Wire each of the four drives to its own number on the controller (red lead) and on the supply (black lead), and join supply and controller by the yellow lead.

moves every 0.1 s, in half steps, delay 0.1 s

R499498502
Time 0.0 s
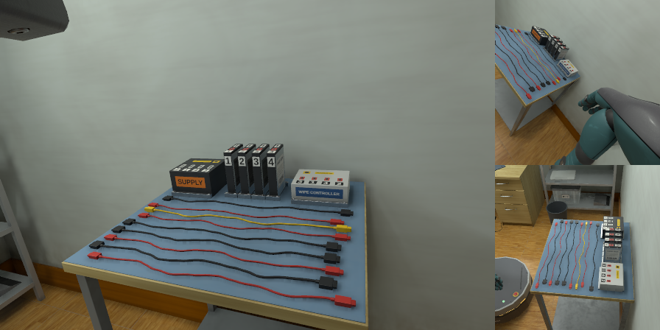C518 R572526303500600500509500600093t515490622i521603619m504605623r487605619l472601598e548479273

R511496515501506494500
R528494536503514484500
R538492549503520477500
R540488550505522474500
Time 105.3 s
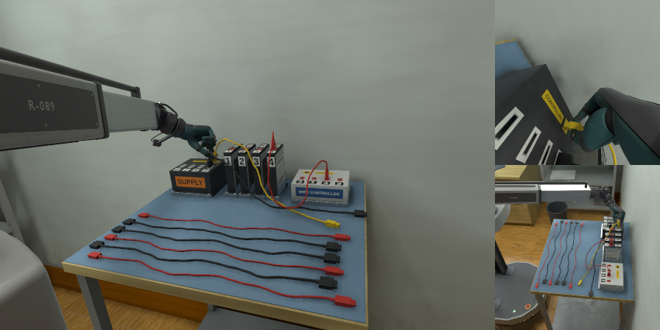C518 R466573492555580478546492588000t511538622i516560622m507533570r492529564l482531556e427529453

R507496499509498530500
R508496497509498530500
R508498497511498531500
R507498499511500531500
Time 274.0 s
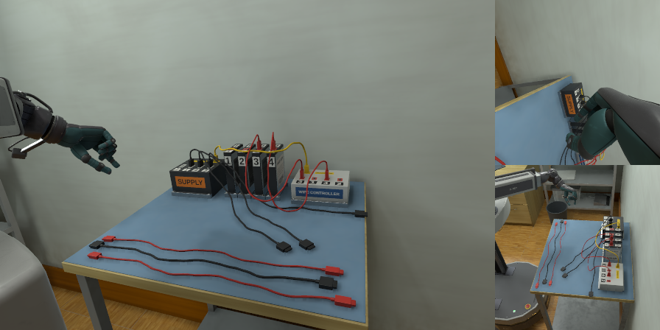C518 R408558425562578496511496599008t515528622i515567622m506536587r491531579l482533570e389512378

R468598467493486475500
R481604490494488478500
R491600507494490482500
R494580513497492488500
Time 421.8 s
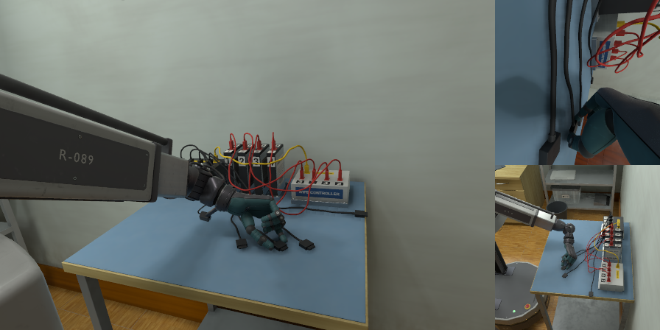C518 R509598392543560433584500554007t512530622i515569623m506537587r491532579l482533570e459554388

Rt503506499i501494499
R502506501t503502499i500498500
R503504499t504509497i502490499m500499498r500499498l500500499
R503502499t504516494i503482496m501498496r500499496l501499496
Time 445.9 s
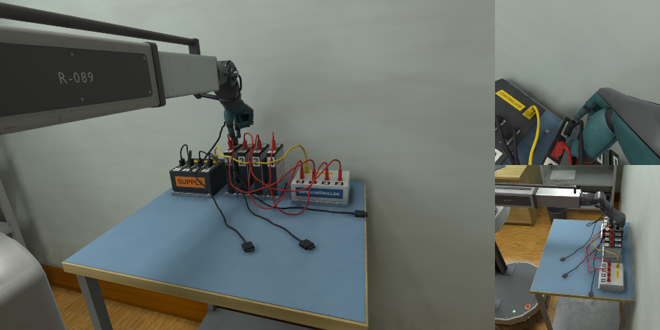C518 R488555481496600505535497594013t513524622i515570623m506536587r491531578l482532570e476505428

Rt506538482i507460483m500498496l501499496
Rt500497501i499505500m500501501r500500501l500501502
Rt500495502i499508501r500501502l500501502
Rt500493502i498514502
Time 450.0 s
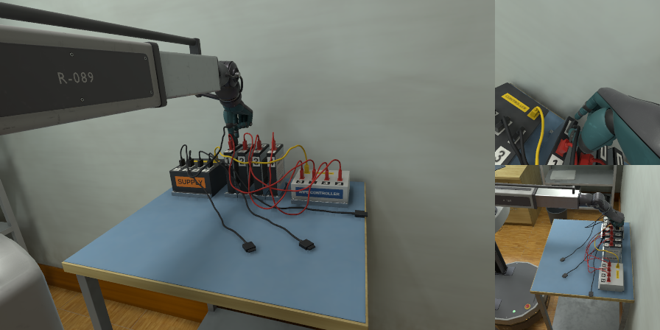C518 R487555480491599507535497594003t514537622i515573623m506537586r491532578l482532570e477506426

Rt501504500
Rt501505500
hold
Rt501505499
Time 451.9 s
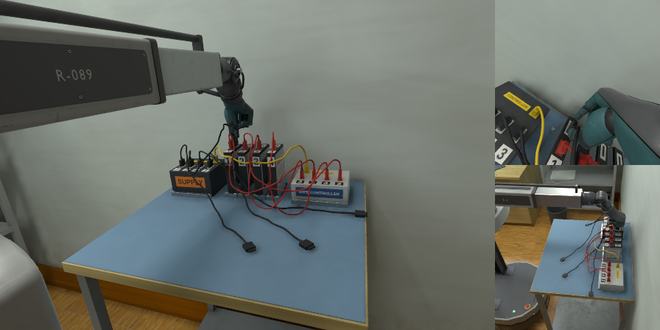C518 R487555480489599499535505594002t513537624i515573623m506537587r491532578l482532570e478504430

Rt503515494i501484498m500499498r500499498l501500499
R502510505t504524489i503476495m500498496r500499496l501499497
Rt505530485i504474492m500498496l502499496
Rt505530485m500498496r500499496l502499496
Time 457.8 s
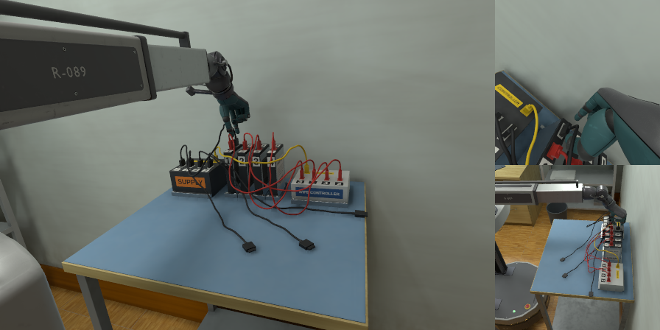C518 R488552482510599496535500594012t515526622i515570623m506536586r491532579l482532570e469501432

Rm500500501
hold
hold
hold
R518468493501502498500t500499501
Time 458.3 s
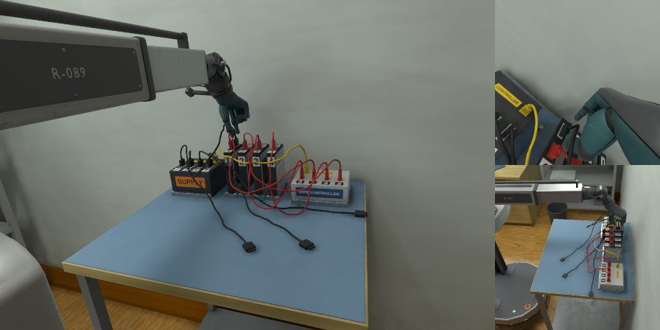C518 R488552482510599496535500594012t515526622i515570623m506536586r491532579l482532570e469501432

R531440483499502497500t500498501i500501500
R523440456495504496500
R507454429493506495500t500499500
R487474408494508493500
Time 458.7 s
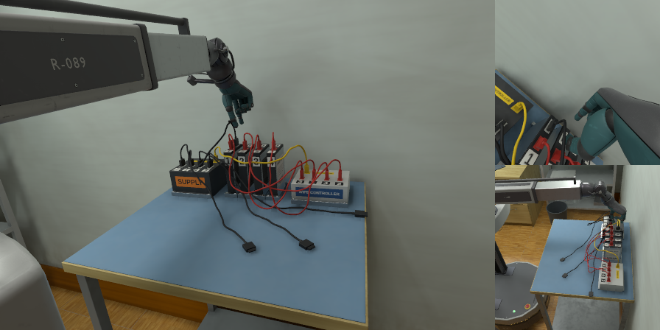C518 R492542477512599495537501593014t515524622i515570623m506536586r491532579l482532570e472493428

R473492399494508493500
R468500397492508492500
R468502397492508492500
R469504395492508492500
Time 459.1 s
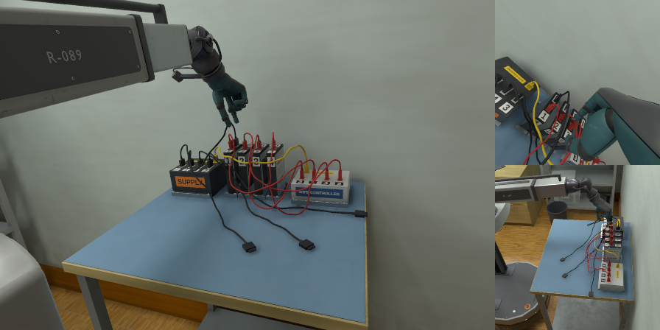C518 R487539456517598490542502591014t515524622i515571623m506536586r491532579l482532570e464490410

R472508397491510492500
R478520399486514487500
R485532402483518484500
R495542411482522481500
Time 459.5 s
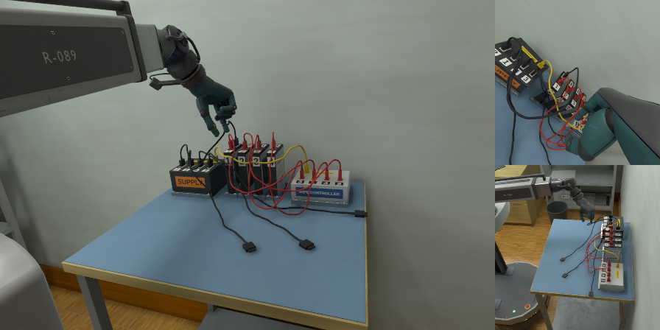C518 R481541432523596482549504587014t515524622i515571623m506536586r491532579l482532570e453492391

R503548421478524480500
R509550428478526480500
R509554432479526478500
R510560437477524477500
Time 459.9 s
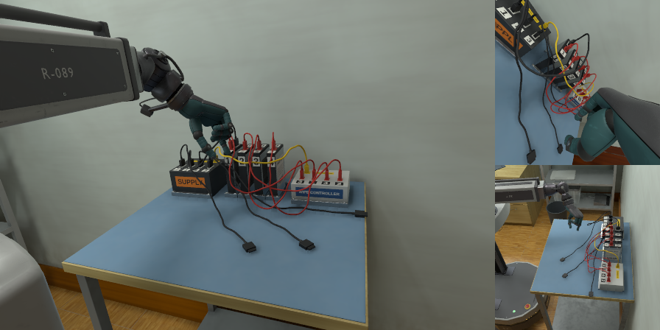C518 R482551411533587462567507574014t515524622i515571623m506536586r491532579l482532570e444505383

R513568445479524478500
R516580457479526478500
R521592472479524478500
R524600491480522481500
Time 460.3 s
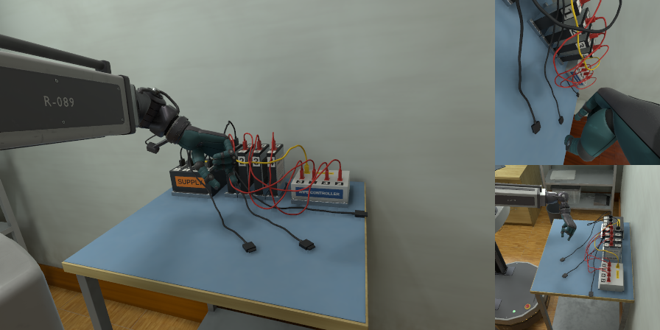C518 R485567399538573443580505559014t515524622i515571623m506536586r491532579l482532570e442524386

R523602503484520482500
R518584508488516486500
R515562506491510492500
R509532504495504496500
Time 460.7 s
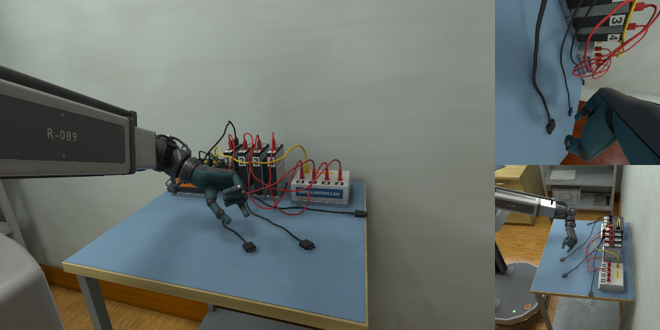C518 R489586399537562431588500548014t515524622i515571623m506536586r491532579l482532570e444544396

R504510502
hold
hold
hold
R511514485500506500500
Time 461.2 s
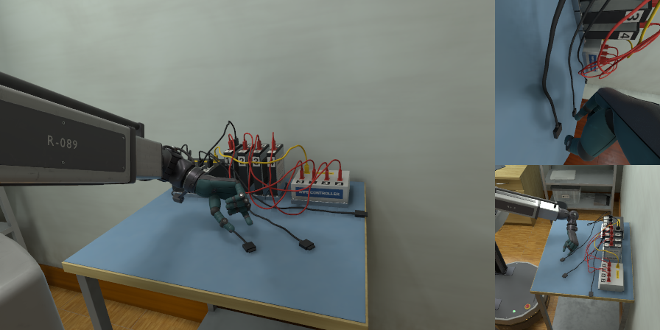C518 R490589399537560430588500547014t515524622i515571623m506536586r491532579l482532570e444546396

R519528471500510500500
R518534473500508500500
R513534480499506502500
R509528489
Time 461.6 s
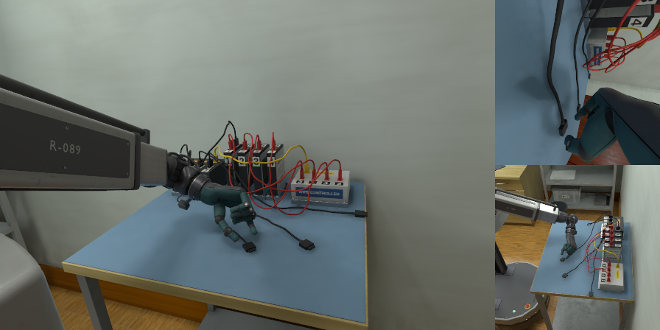C518 R492593394534560428591500542014t515524622i515571623m506536586r491532579l482532570e447550394

R503522497
R502514501
hold
hold
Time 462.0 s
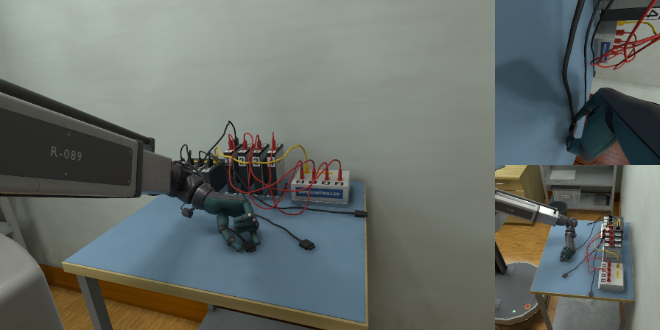C518 R493598393532560427591500541014t513524622i515571623m506536586r491532579l482532570e448554394

R502504501502500501500t503502500i501495500
Rt502506500i501492499
R502504501500500500500
R502504501498500499500
Rt503506500i501496500
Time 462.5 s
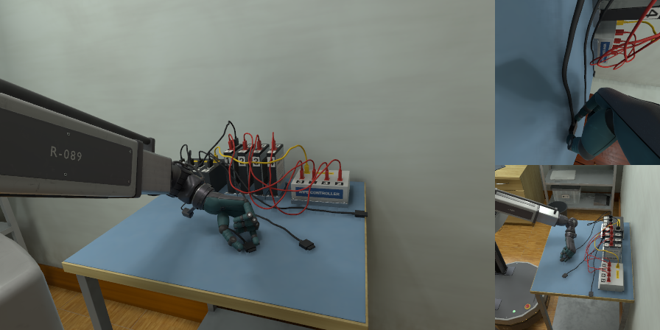C518 R493598393533560427591500541009t513528622i515567623m506536586r491532579l482532570e448554394

R500506500501500503500
Rt502506500
Rt503506499i501494499
Rt503502499
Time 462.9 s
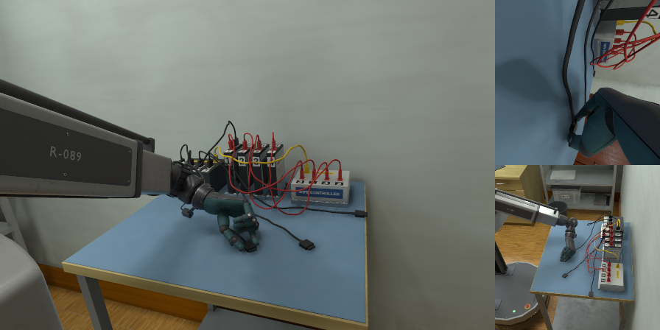C518 R493598393532560427591500540006t512530623i515568623m506536586r491532579l482532570e448554394

Rt503508497i501491498m500500499r500499498l501500500
R502504501t504516494i503483496m500498496r500499496l501499497
R502502501t505522492i504476494l501499496
R502500501t504520493i504476494m500498496r500499496l502499496
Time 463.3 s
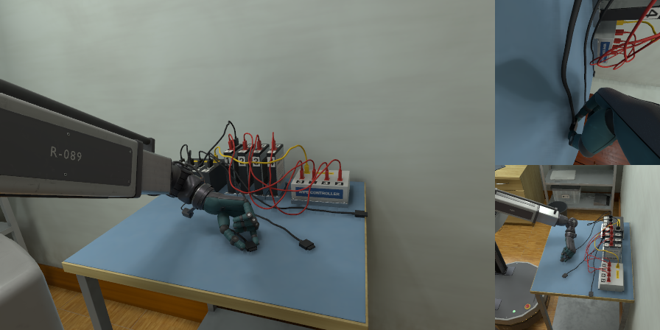C518 R493598393532560427591500541002t513533621i515567623m506535584r491531576l482531568e448554394

Rm500498496r500499496l502500496
Rm500498496r500499496l502500496
Rm500499496r500499496l501499496
Rm500499496r500499496l500499496
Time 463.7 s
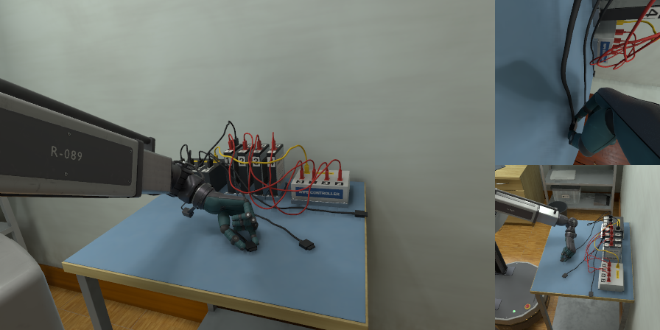C518 R493598393532560427591500540001t514533622i516566623m507533579r492530572l484531562e449553394

Rm500499496r500499496l500499496
Rm500499496r500499496
Rt503519492m500499496r500499496l500501498
R500498500m500500496r500500496
R500492500
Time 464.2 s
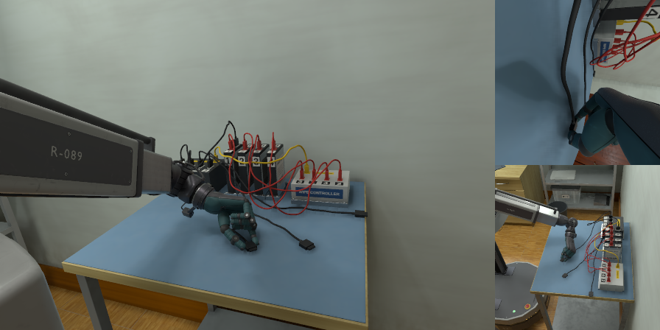C518 R493598393532561427591500540001t514533622i516566623m507532574r492528567l483530558e449553394

R499468502t502517494i502481495m500500497r500500497l500500499
R497444503502498501500t502511496i501488497m500500497r500500497
R475434507510490502500t502509497i501490498
R450432511515480504500
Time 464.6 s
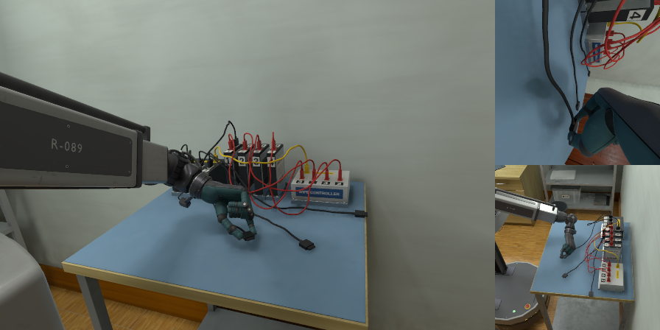C518 R492589393533562429591500542002t513532622i515566623m507532570r492528565l483531556e448547393

R435436514521476507500t502512496i502487497
R433446519522474509500t502514496i502485497l501500501
R439446535523474512500t502516495i502483496
R449442552523474512500t502518493i502481495m500500501
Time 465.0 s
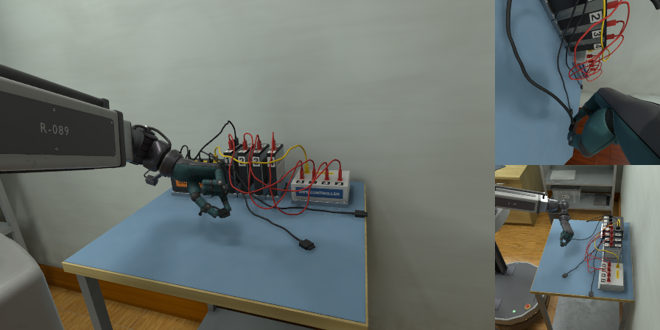C518 R478576398541574447581497558002t514532622i516566623m507532569r492528564l483531556e436531383

R466446553519480510500t502520492i503479494
R485456546513486510500t503521492i504478494
R493460543511488509500
R494456545513486510500t503518493i502482495
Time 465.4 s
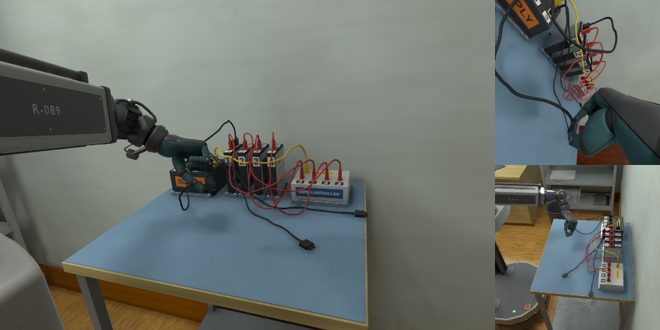C518 R471564410541584464572495569001t513532622i517565623m507532570r492528564l483531556e432517382

R498440551516484513500t504516494i501484496m500500499
R504424556519482517500t504514496i501486497
R508418551520480519500t504516494i502484496
R513422547520480519500t503518493i502481495
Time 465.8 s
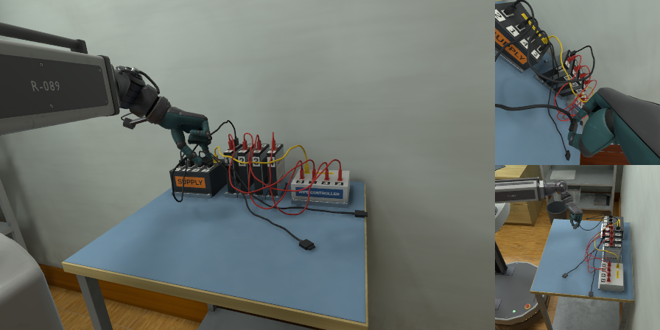C518 R470548422534592481563493578001t513532622i516565623m507532569r492528564l483531556e437502383

R519434552517482520500t503520492i502479494
R526446561516484520500t504521492i503478494
R536460578514486519500
R544472591512488518500
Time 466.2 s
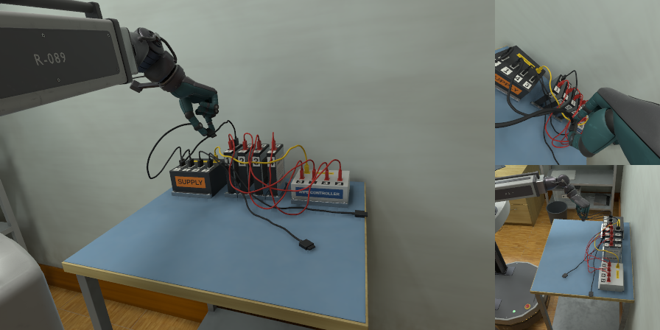C518 R475536436521598495554493584001t513532622i515565623m507532569r492528564l483531556e448491389

R548484597510488517500
R552490598509490519500
R552490596509492519500
R550492596510490517500
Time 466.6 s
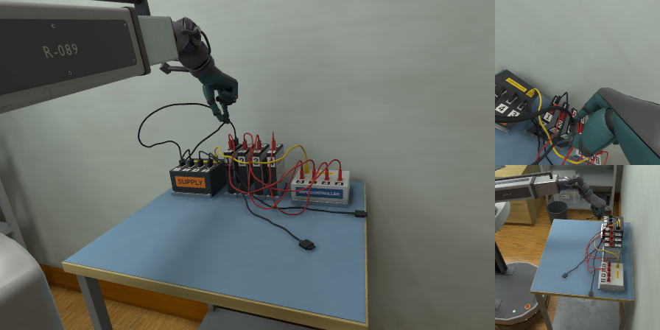C518 R484533455509600501548495587001t513532622i516565623m507532569r492528564l483531556e460487402

R549502593509490519500
R547516583508490523500
R537536561508490527500
R527554540506490531500
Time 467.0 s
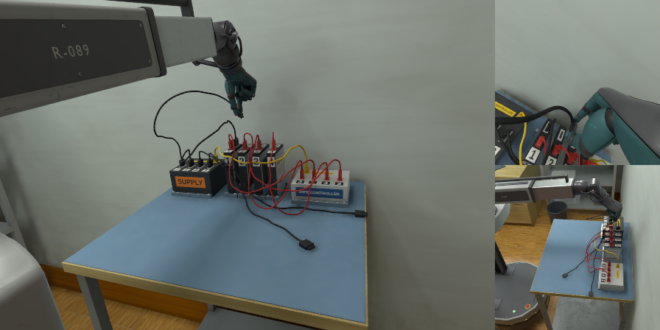C518 R494536476489599508541497591001t513532622i516565623m507532569r492528564l483531556e482489422

R521566522505490528500
R516572509504492526500
R511562500503494519500
R511544496502496510500
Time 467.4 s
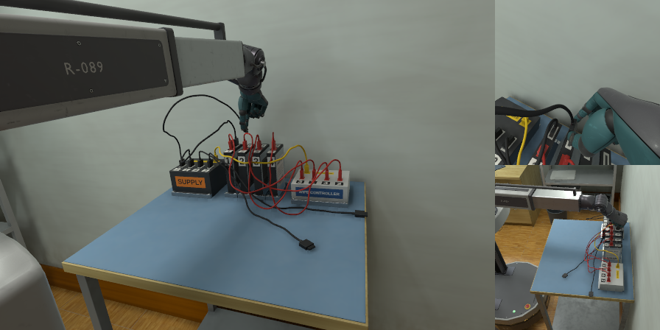C518 R497549479471595509535502593001t513532622i516565623m507532569r492528564l483531556e494502424

R506526496500498504500t503518493i502482495
Rt503512496i502489498r500500498
Rt502510497i501491498
hold
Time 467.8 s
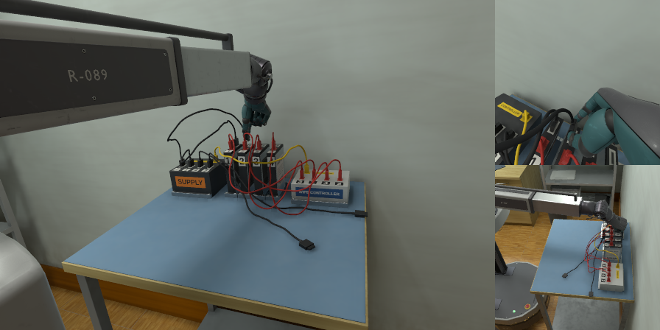C518 R497553478469594509535502594002t513532622i516566623m507532569r492528564l483531556e496505424

hold
hold
hold
hold
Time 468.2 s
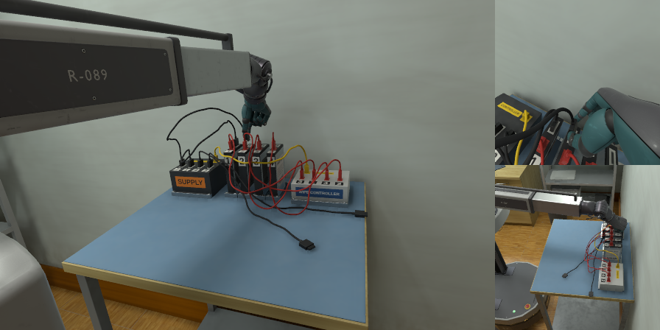C518 R497553478469595509535502594002t513532622i515566623m507532569r492528564l483531556e495505424

hold
hold
hold
R503504497497502501500
R506508496493504501500
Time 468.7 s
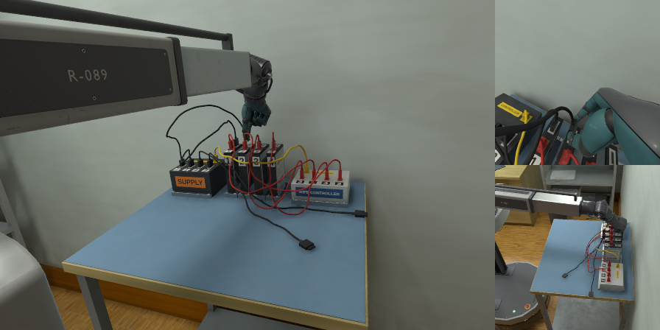C518 R497553478469595509535502594002t513532622i515566623m507532569r492528564l483531556e496505424

R509508495492504503500
R508506497492502503500
R503506499
R497506501
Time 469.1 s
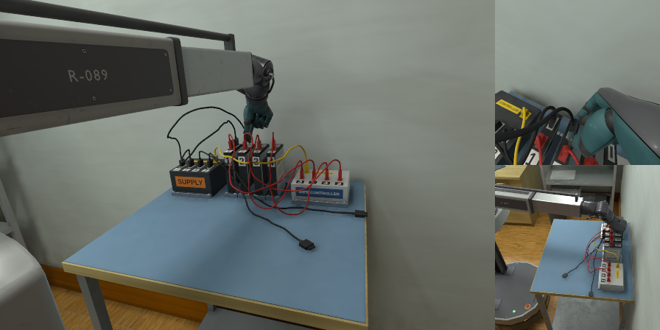C518 R499554477467594505537508593002t513532622i515566623m507532569r492528564l483531556e497505425

R494506504
R493506506
R491508505
R494508504
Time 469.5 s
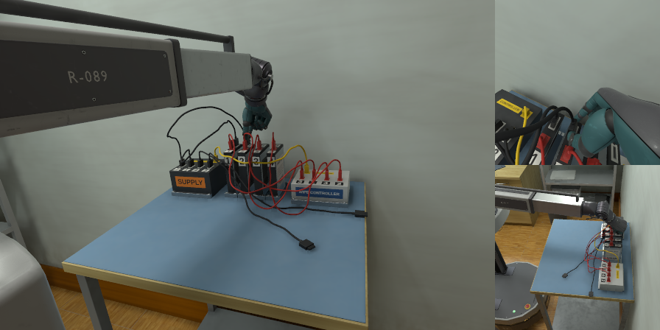C518 R497556478467594505537508593002t513532622i515566623m507532569r492528564l483531556e495507426

R503504499503500499500
R511500494506500496500
R514500493506500492500t501512496i502488497m500500501
R514500493503500484500t501514495i502485497
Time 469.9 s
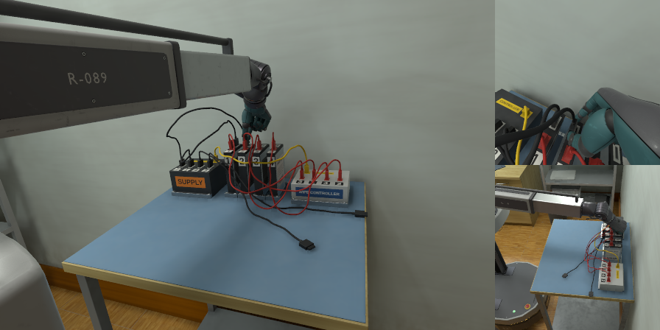C518 R498556478468595507537506593002t513531622i515566623m507532569r492528564l483531556e495507425

R506500496497500481500t502511497i501490499
R500500500494500482500
hold
R499502502t503512496i502490498
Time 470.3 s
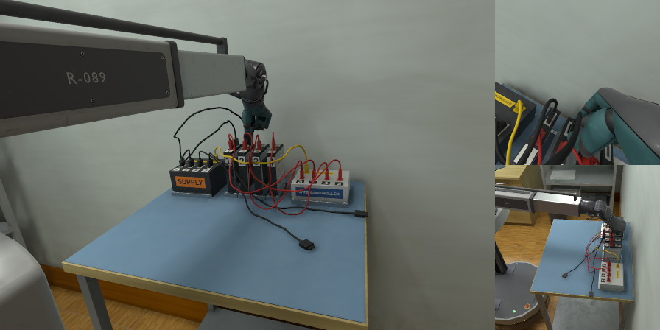C518 R499556477481598506537502593002t513531622i515565623m507532570r492528564l483531556e491506424

hold
hold
hold
hold
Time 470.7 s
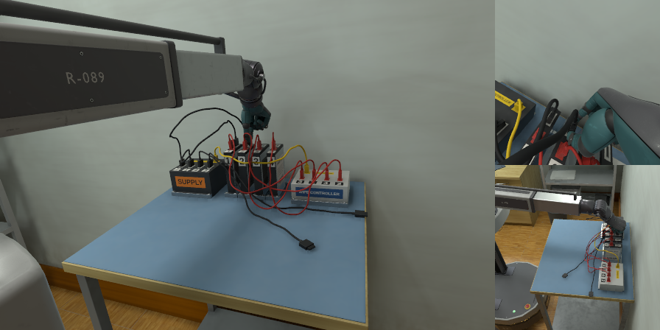C518 R499557477481598505537502593002t514531622i516565623m507532570r492528564l483531556e491507424

R501498503496500500500
R500496504493500501500
R499498506494500504500
R498502506495500502500
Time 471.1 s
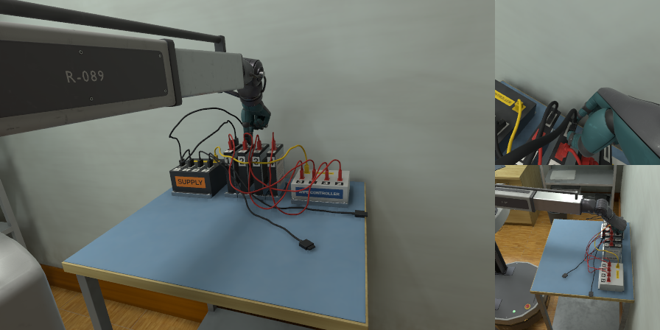C518 R499556477481598502537505593002t514532622i516566623m507532570r492528564l483531556e491505426

R496504505
R497504503
R497504503
R497504503
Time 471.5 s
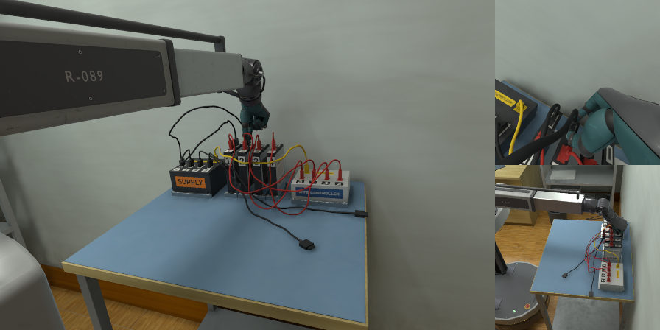C518 R498557478480598501537507593002t515532622i516566623m507532570r492528564l483531556e491505428

R499504502
Rt501514496i501487497
Rt501516495i501485497
Rt502518494i502483496
